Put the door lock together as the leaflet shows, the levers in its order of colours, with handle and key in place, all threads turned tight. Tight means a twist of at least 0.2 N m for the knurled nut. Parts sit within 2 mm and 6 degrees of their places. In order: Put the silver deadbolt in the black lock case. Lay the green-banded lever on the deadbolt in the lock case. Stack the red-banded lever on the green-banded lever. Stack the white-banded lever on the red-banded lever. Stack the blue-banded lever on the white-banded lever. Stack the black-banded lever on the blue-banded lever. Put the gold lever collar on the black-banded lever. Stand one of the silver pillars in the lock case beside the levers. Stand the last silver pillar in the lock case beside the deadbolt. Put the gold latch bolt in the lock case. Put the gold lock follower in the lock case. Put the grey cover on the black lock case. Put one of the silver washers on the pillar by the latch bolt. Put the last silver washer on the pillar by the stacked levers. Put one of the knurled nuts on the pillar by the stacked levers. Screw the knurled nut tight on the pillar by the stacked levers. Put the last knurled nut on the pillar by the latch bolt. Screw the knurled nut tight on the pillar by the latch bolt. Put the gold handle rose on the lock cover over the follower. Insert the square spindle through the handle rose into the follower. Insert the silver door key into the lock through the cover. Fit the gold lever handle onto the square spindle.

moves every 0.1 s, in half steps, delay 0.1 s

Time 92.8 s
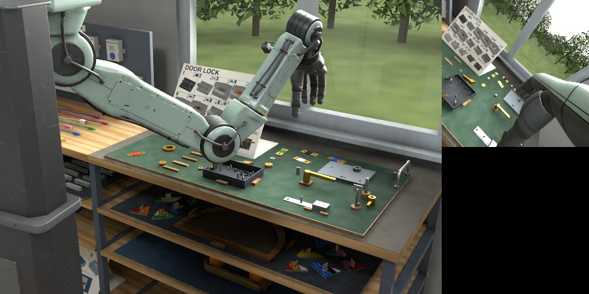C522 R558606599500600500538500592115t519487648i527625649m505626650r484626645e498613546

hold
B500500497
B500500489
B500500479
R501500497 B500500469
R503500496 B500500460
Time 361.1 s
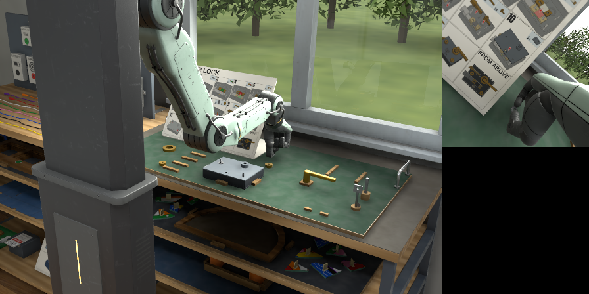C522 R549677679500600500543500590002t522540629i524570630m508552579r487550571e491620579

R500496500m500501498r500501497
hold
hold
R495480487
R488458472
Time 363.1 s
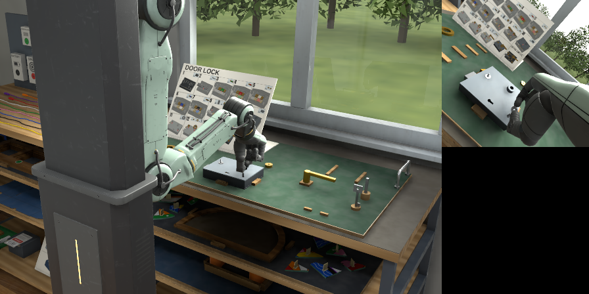C522 R521668623499600501544500590003t522540629i524570630m508553577r487551567e458633532

R498504496
hold
hold
R500502500
hold
R500506500
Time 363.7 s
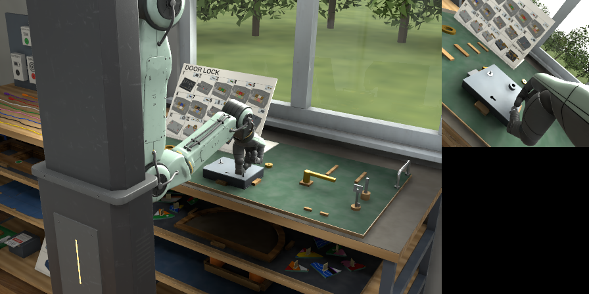C522 R521669622499600501544500590003t522540629i524570630m508553577r487551567e456633530

R500508500
R498510501
R500510500
R500514500
R500516500
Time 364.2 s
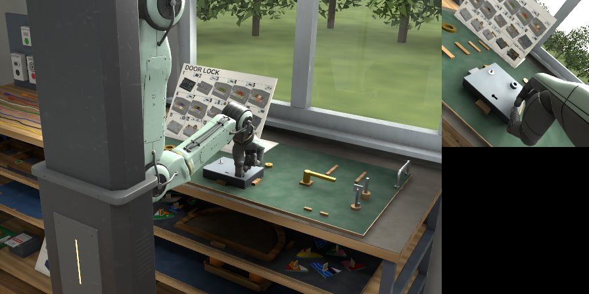C522 R520671622499600501543500590003t522540629i524570630m508553577r487551567e456633530

hold
hold
R500500500
hold
Rt501505498i501496498m500501499r500501500
Rt500502499i500499499m500500499
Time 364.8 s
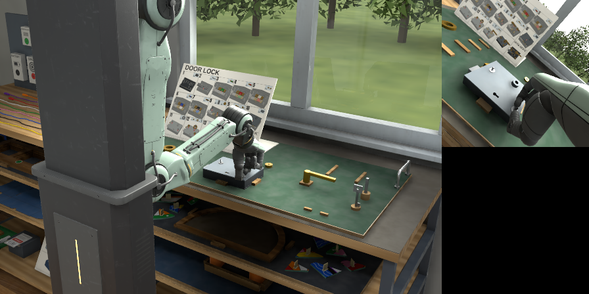C522 R520674622499600501544500590003t522540629i524570630m508553577r487551567e455633530

Rt500499500i500501500m500499500r500499500
Rm500499501r500499500
Rt500498500i500501500
Rt500497500i499504500m500500502r500500502
Rt500498500m500500502
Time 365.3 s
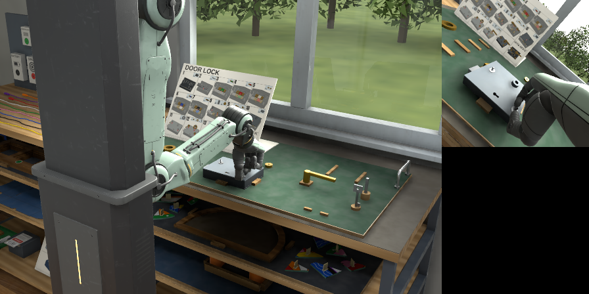C522 R520674622499600501544500590003t522539628i524571630m508553576r487550567e455633530

Rt500499500m500500503r500499503
Ri500501500
R500494500
R500486500
R500478500m500499504r500499504
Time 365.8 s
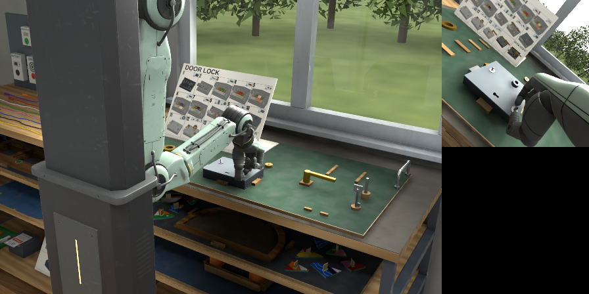C522 R520673622499600501544500590007t522537628i524574630m508553580r487550570e455633530

R500478500t500501500m500499507r500499506
R500486500m500500507r500499507
Rm500501505r500500505
Rm500500503r500500503
Rm500500502
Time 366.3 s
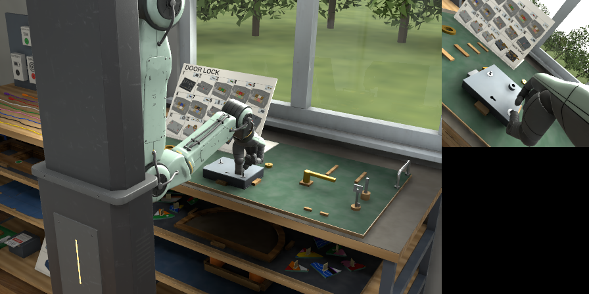C522 R520669622499600501544500590007t522538628i524575630m508552587r487548578e456633530

Rr500500501
hold
R500490500
R500472500
R500468500
R500482500
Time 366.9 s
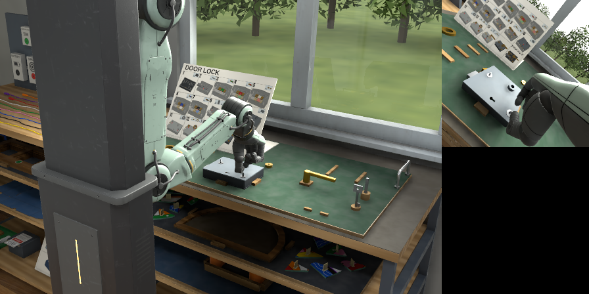C522 R520667622499600501544500590006t522538628i524575630m508552589r487548580e457633531

hold
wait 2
Rt500499502i499502503m500500501
Rt500492510i498512513m499501511
Rt500476519i501530520m498517541
Rt502458517i506542515m498543555
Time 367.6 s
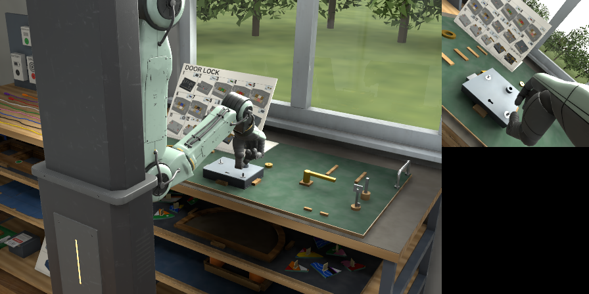C522 R520664622499600501544500590008t522537630i523576632m508552590r487548580e457633531

Rt500461510i505534506m499567546
Rt498472501i506516500m502551521
Rt496488498i504508498m502530502
Ri503504499m502514499
hold
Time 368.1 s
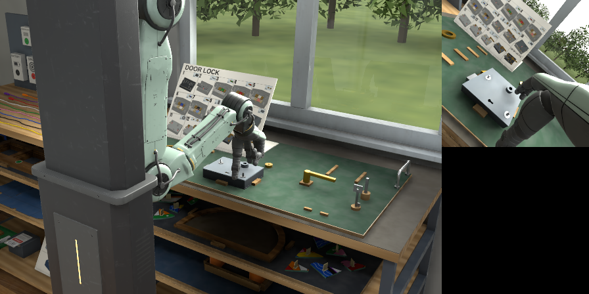C522 R520664622499600501544500590112t521489648i530622650m507617650r487548580e457633532

hold
R514494522t500507501i500494501m500493500
R529488543t500511501i500491501m500489500
R542488559t500513501i500489500m500487500
R548494570t500511500i500490499m500489500
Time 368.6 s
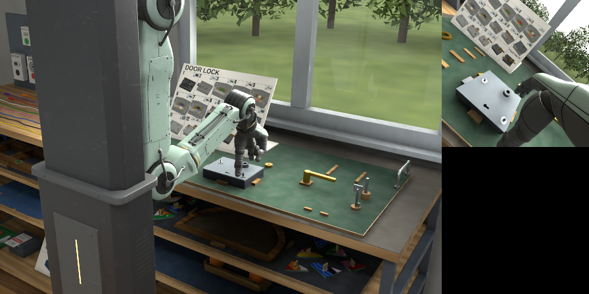C522 R522663625499600501544500590112t520491648i531622650m508621649r487548580e461633536

R551500577499500498500t500511500i500490500m500489500
R554504578t500511500i500490500m500489500
R551508575t500511500i500489500m500489500
R547514568t500511500i500489500m500489500
R539522557t500510500i500489500m500489500
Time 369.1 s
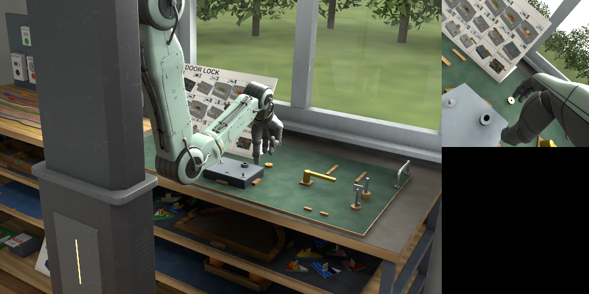C522 R537663647499600500543501590072t520511649i531603650m508601649r487548580e477631554

R530524545503500496500t500510500i500489500m500489500
R520528530t500509500i500489500m500489500
R512528519t500509500i500489500m500496500
R504520507t500503500i500496500m500496500
R501506502t500503500i500496500m500497500
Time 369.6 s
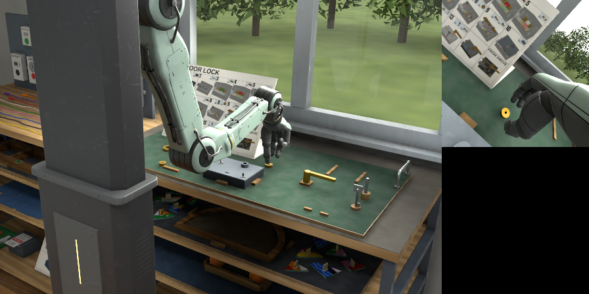C522 R545670658500600500543500590041t520525649i531586650m508585650r487548580e483628563

Rt500499500i500499500m500500501
Rt500504499i500497500m500499500r500500499
Rt500501500i500499500m500499500r500500501
Rt500501500r500500501
Ri500501500r500500501
Rt500499500i500502500m500501500
Rt500498500i500503500m500503500
Ri500503500
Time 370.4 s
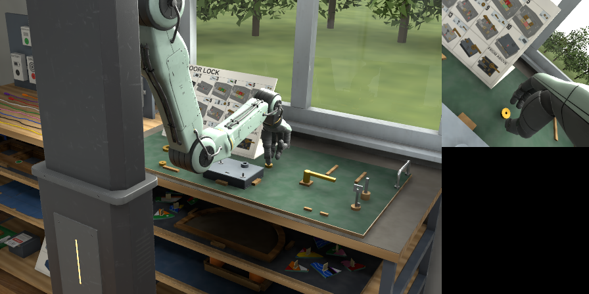C522 R545671658500600501543499590035t520528649i531582650m508583650r487548580e483628563

hold
hold
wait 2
R492512502
R485524506
R487528505
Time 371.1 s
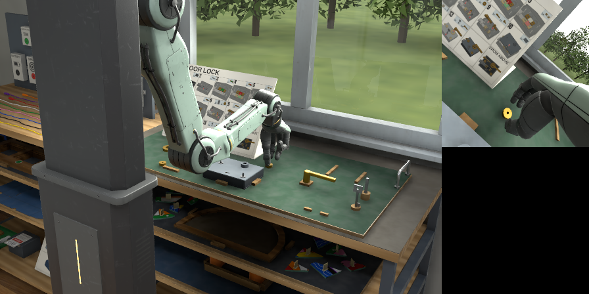C522 R544672659500600501543499590040t520527649i531585650m508586650r487548580e483628562

R496524502
R500514500
hold
hold
R500502500t500502500i500499500m500498500
Rt500505500i500495500m500495500
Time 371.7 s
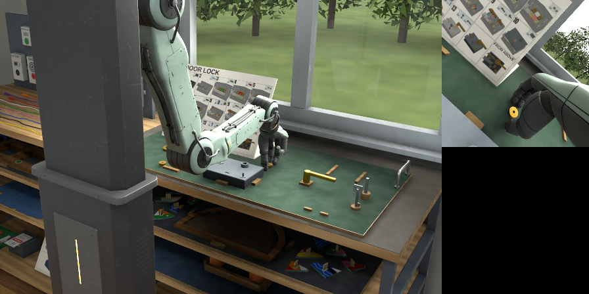C522 R543676659500600501543499590040t520527649i531585650m508586650r487548580e482628562

hold
Rt500505500i500495500m500495500
Rt500505500i500495500m500495500
Rt500505500i500495500m500495500
Rt500505500i500495500m500495500
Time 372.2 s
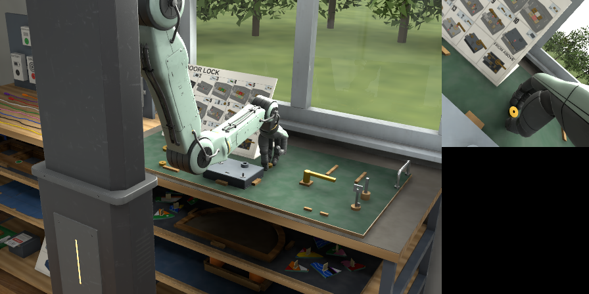C522 R543676659500600500543500590030t520530649i531579650m508579650r487548580e482628562

Rt500506500i500495500m500495500
Rt500506500i500495500m500495500
Rt500507499i500495500m500495500
Rt500502499i500495500m500500499
Rt500504499i500499500m500499499
